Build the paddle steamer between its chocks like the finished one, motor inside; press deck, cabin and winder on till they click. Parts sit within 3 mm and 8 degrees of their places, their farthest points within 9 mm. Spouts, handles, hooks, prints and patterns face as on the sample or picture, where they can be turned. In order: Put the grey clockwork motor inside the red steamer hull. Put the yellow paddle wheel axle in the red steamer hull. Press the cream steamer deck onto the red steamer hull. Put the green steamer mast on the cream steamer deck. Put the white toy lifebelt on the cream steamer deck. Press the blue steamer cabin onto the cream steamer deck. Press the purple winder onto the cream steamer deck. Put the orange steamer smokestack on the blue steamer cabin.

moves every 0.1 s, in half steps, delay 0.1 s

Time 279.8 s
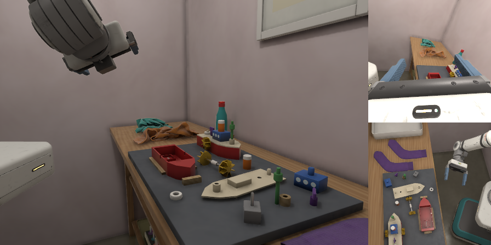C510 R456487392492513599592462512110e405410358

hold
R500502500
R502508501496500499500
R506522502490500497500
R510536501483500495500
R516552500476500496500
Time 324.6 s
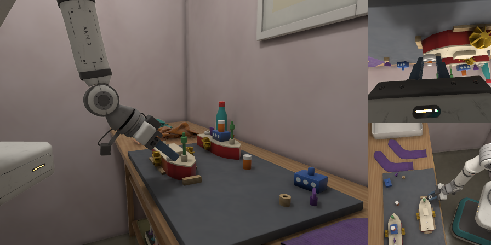C510 R490549405566568533455501589028e427420381

R484486599502460501500
R484488599502460501500
R484490599500460500500
R482494599500460500500
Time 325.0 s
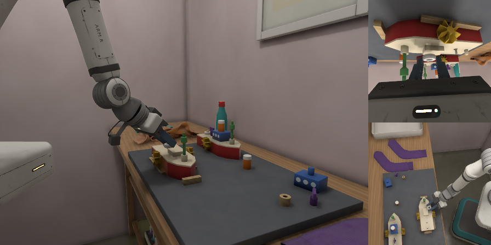C510 R486546425554567550432500573028e424419386

R482496597502460501500
R481500594502462501500
R483502587502464501500
R483506576500468500500
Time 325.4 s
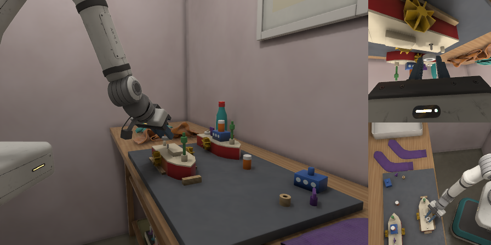C510 R483545443540567562416500554028e425421393

R489510557500476500500
R493514533500486500500
R496512515502494501500
hold
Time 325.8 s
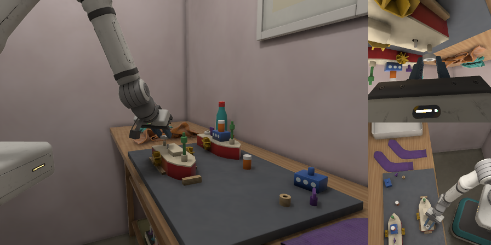C510 R480548455528568568408500538028e428424398

hold
hold
R500502500
R499506502
R499510502
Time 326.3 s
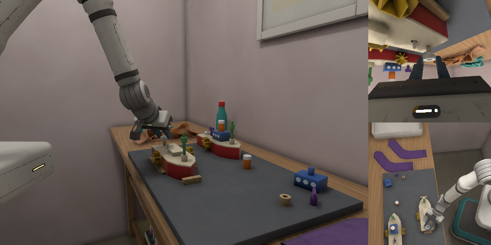C510 R480548456528567569408500538028e428425399

R500514500
R500514500
R500514500
R500514500
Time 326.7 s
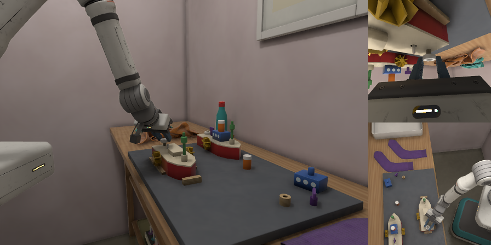C510 R480551456528567569408500538028e430426400

R500514500
R500510500
R500506500
hold
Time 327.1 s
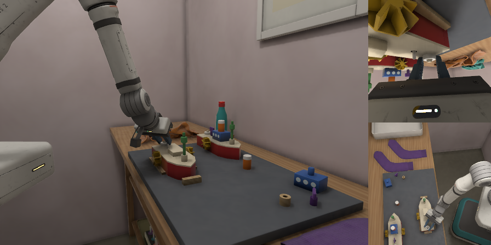C510 R480554456528567569408500538028e432428401

hold
R500500500500500500514
hold
hold
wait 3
